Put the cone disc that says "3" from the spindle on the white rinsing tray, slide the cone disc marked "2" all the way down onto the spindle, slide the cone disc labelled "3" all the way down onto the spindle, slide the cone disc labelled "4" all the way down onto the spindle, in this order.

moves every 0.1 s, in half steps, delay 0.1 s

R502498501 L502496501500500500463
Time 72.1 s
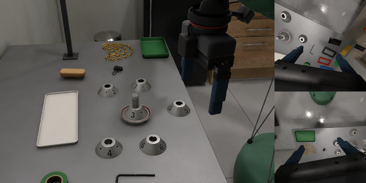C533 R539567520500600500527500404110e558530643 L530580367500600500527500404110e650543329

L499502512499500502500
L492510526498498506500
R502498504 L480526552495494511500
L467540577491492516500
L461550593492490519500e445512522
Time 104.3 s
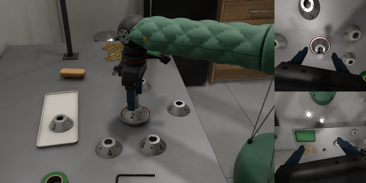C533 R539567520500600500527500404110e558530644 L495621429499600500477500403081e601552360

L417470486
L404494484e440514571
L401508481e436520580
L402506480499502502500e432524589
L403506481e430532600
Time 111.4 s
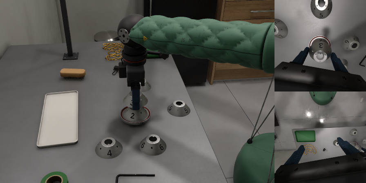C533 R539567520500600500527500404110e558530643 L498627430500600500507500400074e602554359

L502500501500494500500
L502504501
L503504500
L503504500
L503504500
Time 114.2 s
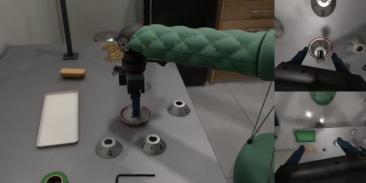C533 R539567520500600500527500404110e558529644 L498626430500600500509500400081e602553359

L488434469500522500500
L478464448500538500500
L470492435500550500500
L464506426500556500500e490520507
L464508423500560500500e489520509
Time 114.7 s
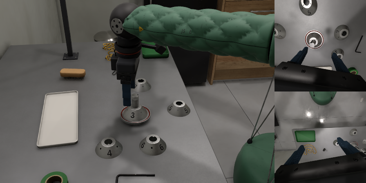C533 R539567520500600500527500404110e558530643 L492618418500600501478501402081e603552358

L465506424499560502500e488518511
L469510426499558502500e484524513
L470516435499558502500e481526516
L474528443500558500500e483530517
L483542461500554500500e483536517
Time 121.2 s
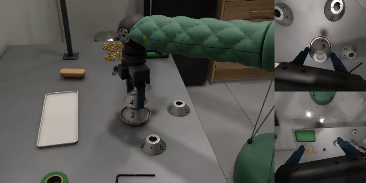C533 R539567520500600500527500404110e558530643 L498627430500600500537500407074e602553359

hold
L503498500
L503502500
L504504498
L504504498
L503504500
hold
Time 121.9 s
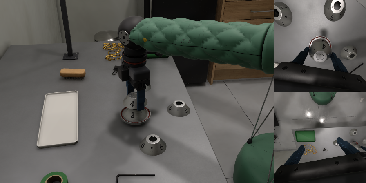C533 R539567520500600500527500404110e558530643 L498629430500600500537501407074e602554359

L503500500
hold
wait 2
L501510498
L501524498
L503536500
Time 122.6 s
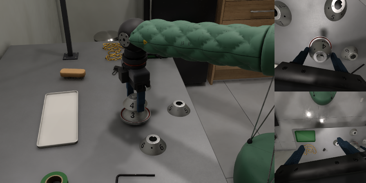C533 R539567520500600500527500404110e558530643 L498633430500600500537501407074e602556359

L503536500
L503526500
L503516500
hold
hold
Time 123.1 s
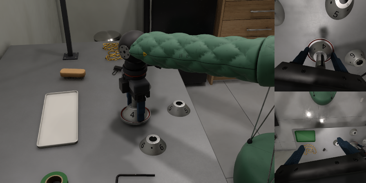C533 R539567520500600500527500404110e558530643 L498638430500600500537500407074e601559359

hold
L501498498500500500507
hold
hold
hold
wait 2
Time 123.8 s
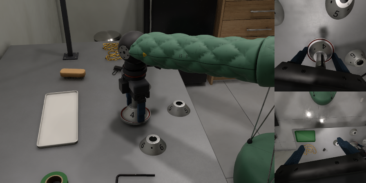C533 R539567520500600500527500404110e558530643 L498638430500600500537500407081e601559359

L503476500e490492510
L503454500
L503424500
L504406498e498466506
L509390494e503456502
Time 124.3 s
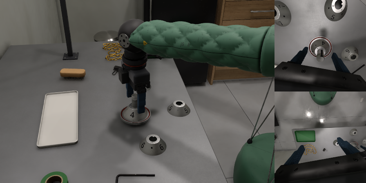C533 R539567520500600500527500404110e558530643 L498624430500600500537501407081e602552359

L521394488e511460495
L541404473e531464478
L562418458
L570430449
L568440452
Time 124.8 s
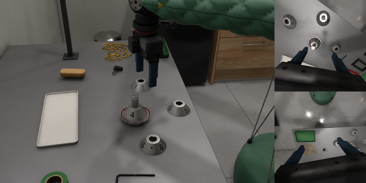C533 R539567520500600500527500404110e558530643 L509601422499600500537501407081e614541350

L550460467
L531476480
L514488490
hold
hold
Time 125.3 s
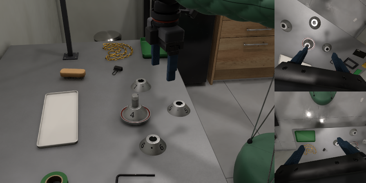C533 R539567520500600500527500404110e558530643 L516595417500600500537501407081e621540345

hold
hold
hold
hold
L502498501
hold
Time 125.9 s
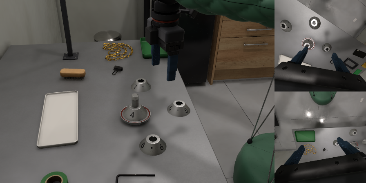C533 R539567520500600500527500404110e558530643 L517595417500600500537500407081e621540345

hold
hold
hold
hold
hold
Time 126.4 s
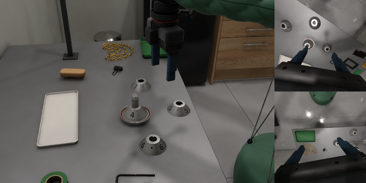C533 R539567520500600500527500404110e558530643 L516595417500600500537500407081e621540345

done
